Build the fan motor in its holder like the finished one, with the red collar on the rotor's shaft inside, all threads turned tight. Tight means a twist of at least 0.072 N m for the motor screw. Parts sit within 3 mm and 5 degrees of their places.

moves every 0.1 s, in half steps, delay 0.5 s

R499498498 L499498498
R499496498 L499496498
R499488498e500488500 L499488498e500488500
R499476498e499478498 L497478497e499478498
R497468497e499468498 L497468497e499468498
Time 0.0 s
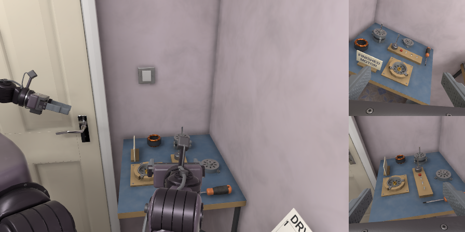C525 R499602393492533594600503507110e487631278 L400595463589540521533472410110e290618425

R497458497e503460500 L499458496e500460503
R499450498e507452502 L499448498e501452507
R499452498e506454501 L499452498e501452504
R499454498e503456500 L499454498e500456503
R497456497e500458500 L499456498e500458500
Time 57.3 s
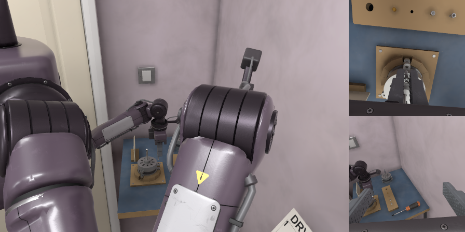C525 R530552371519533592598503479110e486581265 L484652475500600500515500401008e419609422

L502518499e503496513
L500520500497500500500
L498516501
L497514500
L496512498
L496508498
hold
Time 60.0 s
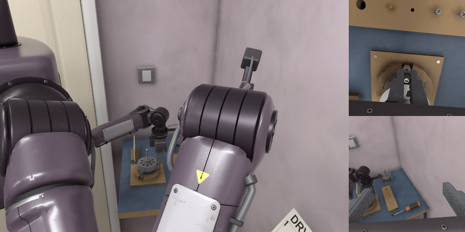C525 R530552371519533592598503479110e486581265 L484662475500600499515499401008e417609428

L497500500500500500510
hold
hold
hold
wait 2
L497490500
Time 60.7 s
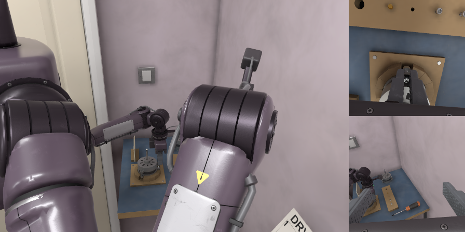C525 R530552371519533592598503479110e486581265 L484663475500600499515499401008e416609429

L496476501
L502466499500506500506
L513466497500514500500
L520478497500522500500
L526496494500530500500
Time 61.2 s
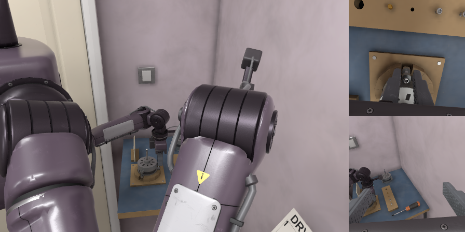C525 R530552371519533592598503479110e486581265 L484663475500600499515499401018e416609429

L532506495500536500500
L533510494500538500500
L532510492500538500500
L532510492500536500500
L535510492500536497500
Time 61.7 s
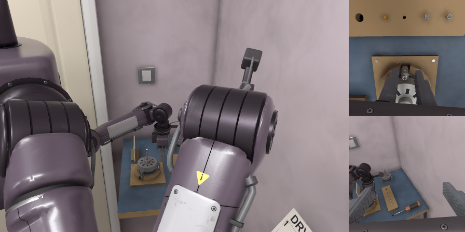C525 R530552371519533592598503479110e486581265 L488656474500600500502500400024e422607427

L535508492500536497500e518464547
L532508492499536498500e523458548
L532510492499538498500e530448547
L529516492500534500500e533440545
L523526494500524500500e536436535
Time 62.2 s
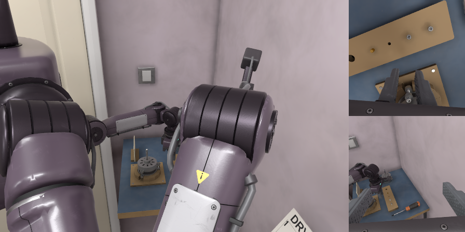C525 R530552371519533592598503479110e486581265 L498659472499600500467500406024e425602436

L512534498499514498500e532448521
L500532500e525466508
L496522498e517480499
L496508498
hold
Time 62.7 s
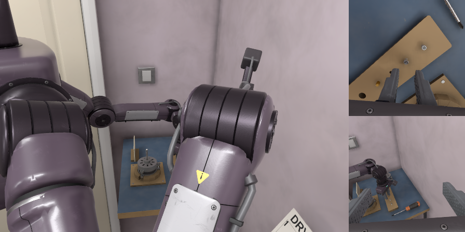C525 R530552371519533592598503479110e486581265 L508664470499600500437500422024e432590449

L496498498
hold
hold
hold
hold
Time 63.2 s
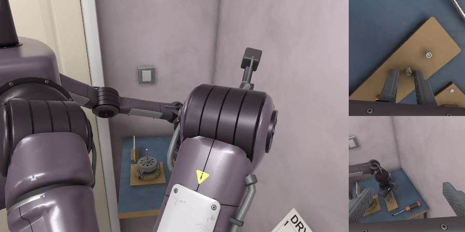C525 R530552371519533592598503479110e486581265 L509670470500600500434500425024e437582452

L495498497
hold
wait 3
L494496499500500500483
hold
L494498499
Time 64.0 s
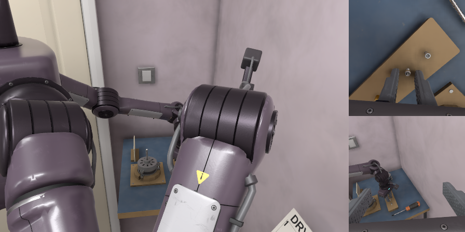C525 R530552371519533592598503479110e486581265 L509670470500600500434500425024e436582452

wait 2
L496498498500500500497
hold
L496492498
L496484501
L496472501
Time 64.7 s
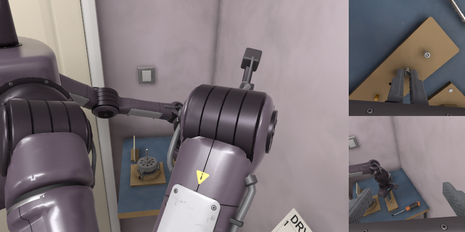C525 R530552371519533592598503479110e486581265 L509670470500600500434500425008e436582452

L494464502
L486462511
L475462523500502500500
L454476545
L436494564500504500500
L428502573
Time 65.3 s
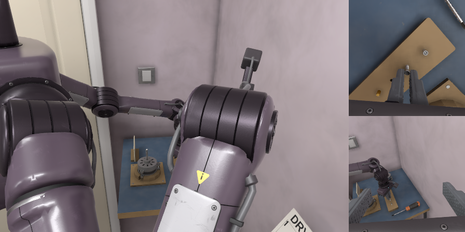C525 R530552371519533592598503479110e486581265 L509666469500600500434500425008e436582453

L427500572500504500500e450490543
L420496559500506500500e440482550
L414488546500508500500e426478552
L411478517500510500500e413470552
L409472489500512500500e408464548
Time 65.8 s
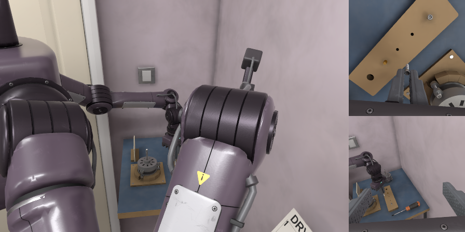C525 R530552371519533592598503479110e486581265 L498660481500600500432500426008e428582460

L417470464500514500500e415462538
L433472451498512501500e433464525
L455478459498508501500e458472515
L475484472500506500500e478478510
L490492485
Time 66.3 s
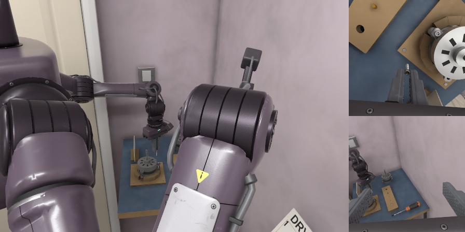C525 R530552371519533592598503479110e486581265 L475657493500600501427500431008e407578474

hold
hold
hold
hold
hold
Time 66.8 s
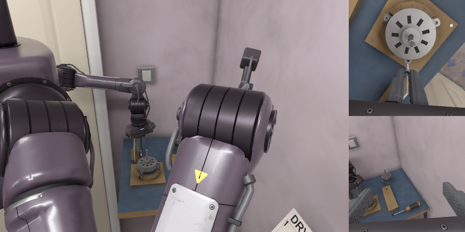C525 R530552371519533592598503479110e486581265 L461652484500600501422500438008e390569481

hold
L498500501
hold
L500498500
hold
